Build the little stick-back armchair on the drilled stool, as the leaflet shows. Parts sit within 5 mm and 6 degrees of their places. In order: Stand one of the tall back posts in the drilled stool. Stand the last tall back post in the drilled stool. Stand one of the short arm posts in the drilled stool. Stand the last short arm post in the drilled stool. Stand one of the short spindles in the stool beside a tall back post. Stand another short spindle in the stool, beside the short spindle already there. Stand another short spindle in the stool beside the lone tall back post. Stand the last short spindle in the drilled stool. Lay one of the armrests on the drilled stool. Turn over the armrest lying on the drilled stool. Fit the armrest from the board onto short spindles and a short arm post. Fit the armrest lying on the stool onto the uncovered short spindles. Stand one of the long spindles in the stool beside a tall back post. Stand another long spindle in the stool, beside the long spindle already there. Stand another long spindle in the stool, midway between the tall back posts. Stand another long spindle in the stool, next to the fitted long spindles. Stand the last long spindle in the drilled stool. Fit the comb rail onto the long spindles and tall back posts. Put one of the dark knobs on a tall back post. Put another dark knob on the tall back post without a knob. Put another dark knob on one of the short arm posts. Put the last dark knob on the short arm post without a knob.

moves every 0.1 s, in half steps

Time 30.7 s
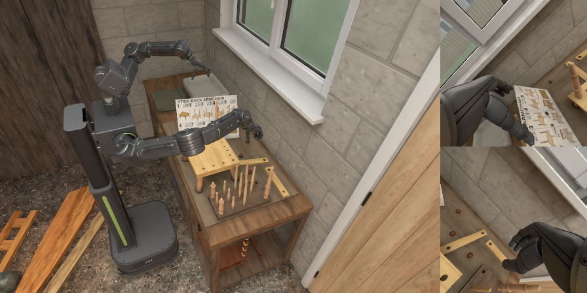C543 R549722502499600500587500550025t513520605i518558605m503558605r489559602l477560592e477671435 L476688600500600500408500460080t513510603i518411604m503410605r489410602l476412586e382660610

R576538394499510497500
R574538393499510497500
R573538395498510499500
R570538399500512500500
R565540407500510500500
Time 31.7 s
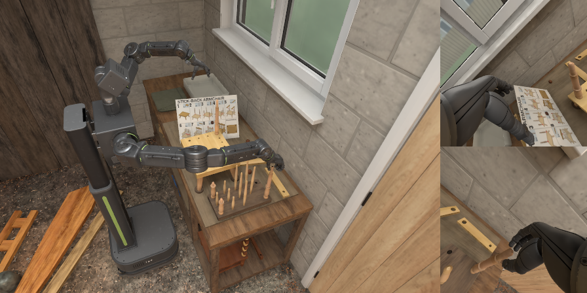C543 R572741471500600500592500540026t513520605i518558605m503558605r489559602l477560592e482689433 L476688600500600500408500460080t513510603i518411604m503410605r489410602l476412586e382659610

R496516501e504508508
R496504501e502504507
Re500502506
hold
hold
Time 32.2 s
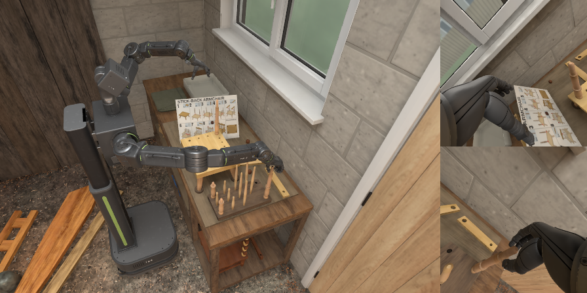C543 R572744471500600500592500540026t513520605i518558605m503558605r489559602l477560592e482690433 L476688600500600500408500460080t513510603i518411604m503410605r489410602l476412586e382659610

hold
R496498501
R495498503
R494498504
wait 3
Rt500504500i500499500m500497500r500497500l500498500
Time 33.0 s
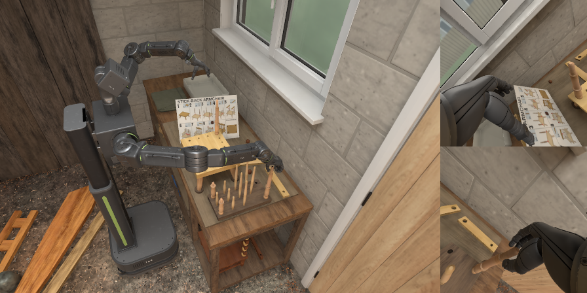C543 R572744471500600500592500540026t513520605i518558605m503558605r489559602l477560592e482690434 L476688600500600500408500460080t513510603i518411604m503410605r489410602l476412586e382659610

Rt500507500i500496500m500494500r500494500l500495500
hold
Rt500506499i500496500m500494499r500494500l500495500
R496498499t500506499i500496500m500494499r500494500l500494500
Rt500505500i500496500m500495500r500494500l500494500
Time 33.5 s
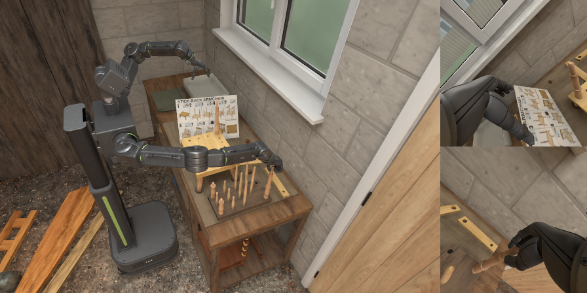C543 R572744471500600500592500540011t513529604i518553605m503550605r489551603l476554592e482690433 L476688600500600500408500460080t513510603i518411604m503410605r489410602l476412586e382659610

Ri500495500m500496500r500494500l500494500
Rt500500499i500499500m501500500
Rt500505498i499498499m501500499
hold
Ri500497499m500498499r500499500l501498500
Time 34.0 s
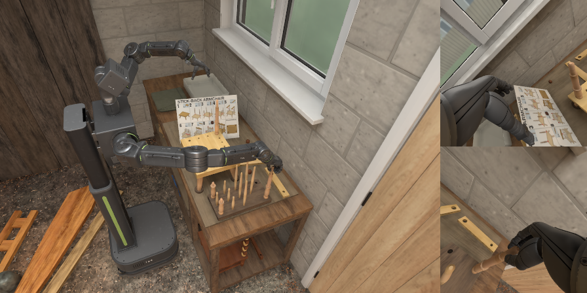C543 R572744471500600500592500540008t513530604i518552605m504549605r489545603l476548592e482690433 L476688600500600500408500460080t513510603i518411604m503410605r489410602l476412586e382659610

hold
hold
R496478499t501505499m500498500
R496460499
R496442501
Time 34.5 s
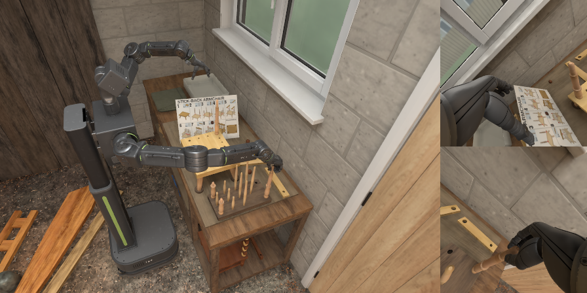C543 R572741471500600500592500540008t513530605i518552605m503548605r489544603l477546592e482688433 L476688600500600500408500460080t513510603i518411604m503410605r489410602l476412586e382659610

R496438501
R495444503
R492452504
R489450509
R485442514
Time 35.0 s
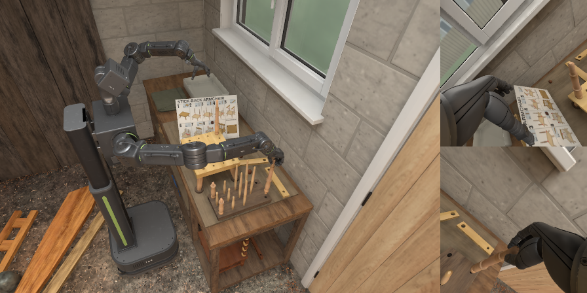C543 R571730472500600500592500540007t513530605i518552605m503548605r489544603l477546592e481684433 L476688600500600500408500460080t513510603i518411604m503410605r489410602l476412586e382659610

R480430523
R474422534
R466420546e490452518
R460420554
R453420563
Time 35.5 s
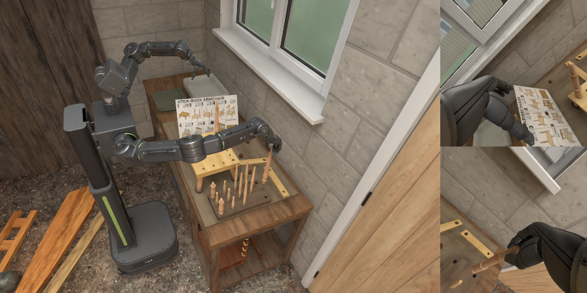C543 R566715479500600500592500540007t513530605i518552605m503548605r489544603l477546592e479675434 L476688600500600500408500460080t513510603i518411604m503410605r489410602l476412586e382660610

R446420569
R440426575
R435434578
R431450577e484456522
R428466574
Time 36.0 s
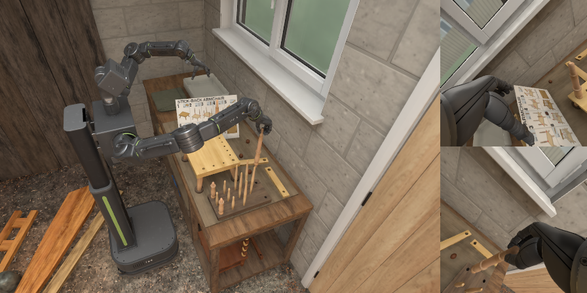C543 R555700495500600500592500540007t513530605i518552605m503548605r489544603l477546592e475665437 L476688600500600500408500460080t513510603i518411604m503410605r489410602l476412586e382660610

R424482566
R420492559
R422498548499500502500
R423498538
R428498527e483474495
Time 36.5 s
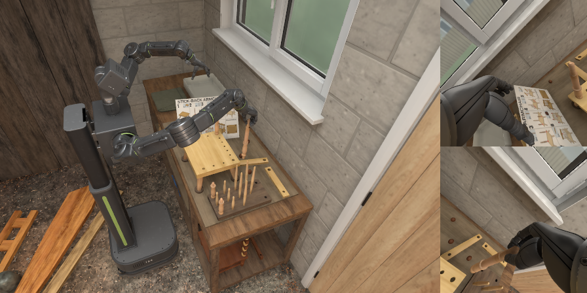C543 R539698508500600500592500540007t513530605i518552605m503548605r489544603l477546592e471658438 L476688600500600500408500460080t513510603i518411604m503410605r489410602l476412586e382659610

R435498519
R444498511
R454498506
R466498502
R475500498
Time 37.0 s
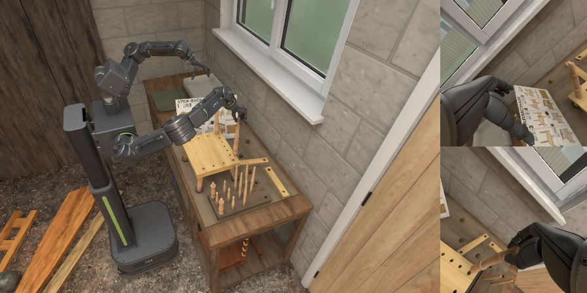C543 R528698511500600500592500540007t513530605i518552605m503548605r489544603l477546592e468654435 L476688600500600500408500460080t513510603i518411604m503410605r489410602l476412586e382659610

R484504499
R488510498
R492516499e509516497
R496522499e514522496
R499518497
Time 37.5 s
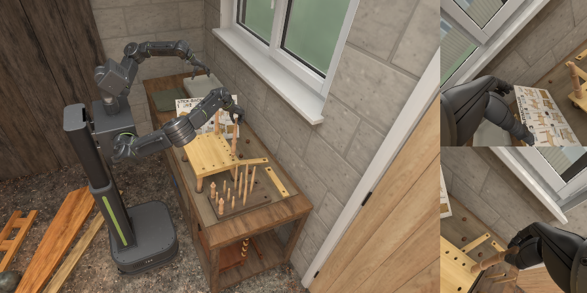C543 R525700511500600500592500540007t513530605i518552605m503548605r489544603l477546592e469655434 L476688600500600500408500460080t513510603i518411604m503410605r489410602l476412586e382659610

R499510497
hold
hold
hold
R499500497
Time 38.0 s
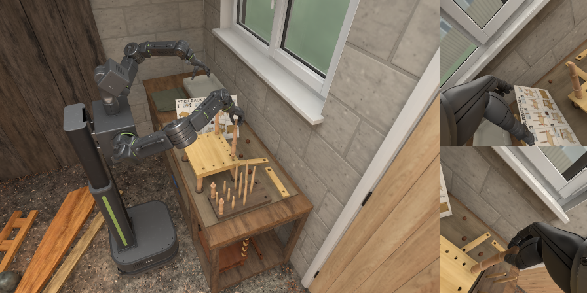C543 R525702511500600500592500540007t513530605i518552605m503548605r489544603l477546592e470656433 L476688600500600500408500460080t513510603i518411604m503410605r489410602l476412586e382659610

R499502496
R500504494
R500504494
R500504494
R500506494
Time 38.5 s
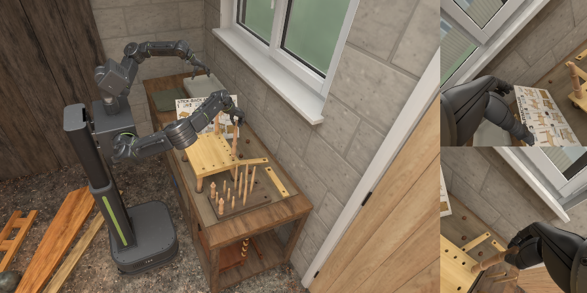C543 R526703510500600500592500540007t513530605i518552605m503548605r489544603l477546592e470657433 L476688600500600500408500460080t513510603i518411604m503410605r489410602l476412586e382659610

R500506494
R500506494
hold
R499502496
hold
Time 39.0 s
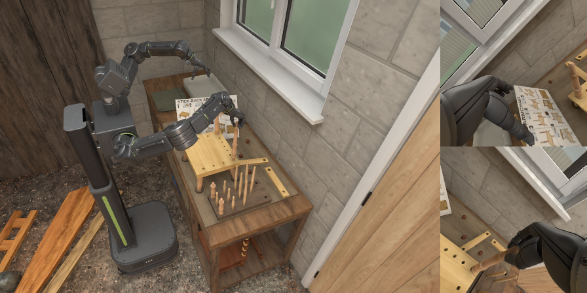C543 R526704509500600500592500540007t513530605i518552605m503548605r489544603l477546592e470658432 L476688600500600500408500460080t513510603i518411604m503410605r489410602l476412586e382659610

R499500497
R499500497
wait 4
R499500497
hold
hold
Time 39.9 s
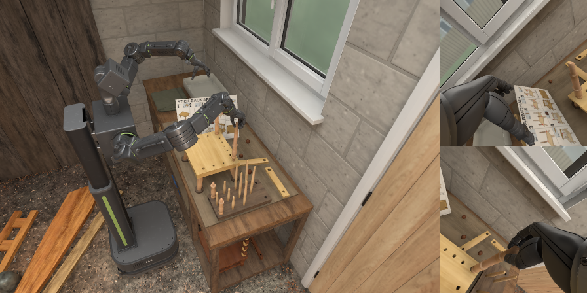C543 R526705509500600500592500540007t513530605i518552605m503548605r489544603l477546592e470658432 L476688600500600500408500460080t513510603i518411604m503410605r489410602l476412586e382659610

R499492497
R498484499501500498500
R495484503
R490488505501500496500
R490494505
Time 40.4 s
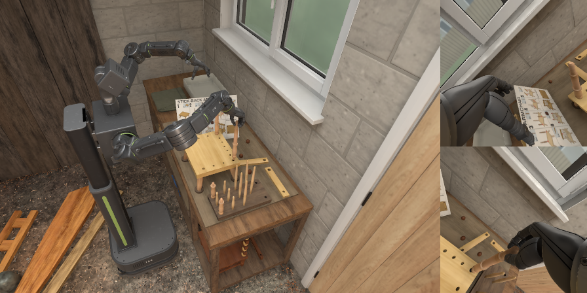C543 R526703510501600500592499540007t513530605i518552605m503548605r489544603l477546592e470657432 L476688600500600500408500460080t513510603i518411604m503410605r489410602l476412586e382659610

hold
R496498501
hold
hold
R499506497
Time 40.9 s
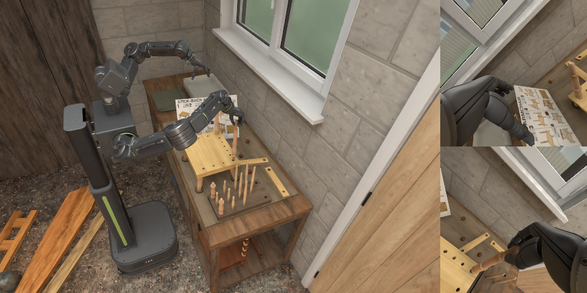C543 R526702510501600500592499540007t513530605i518552605m503548605r489544603l477546592e469657432 L476688600500600500408500460080t513510603i518411604m503410605r489410602l476412586e382659610

R497514497
R497520497
R499520497
hold
R499506497
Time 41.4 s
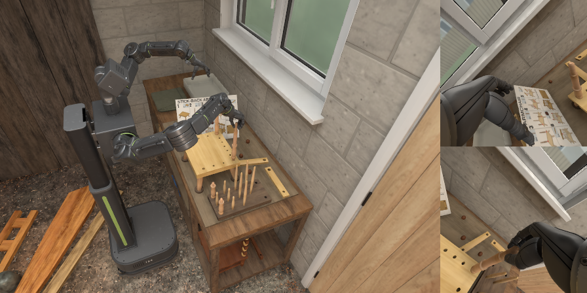C543 R526706510501600500592499540007t513530605i518552605m503548605r489544603l477546592e470658432 L476688600500600500408500460080t513510603i518411604m503410605r489410602l476412586e382659610

hold
hold
hold
R496508499
R496516501
R496524501
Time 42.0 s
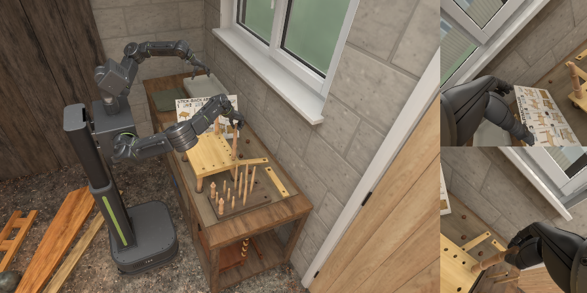C543 R525708510501600500592499540007t513530605i518552605m503548605r489544603l477546592e470659431 L476688600500600500408500460080t513510603i518411604m503410605r489410602l476412586e382659610

R496524501t500503499i500498500m500498499
R496516501t500501500i500499500m500499500
R496508499t500499500i500501500m500501500r500501500l500501500
Rt500499500m500502500r500502500l500502500
Rt500498500i500502500m500503500r500503500l500503500
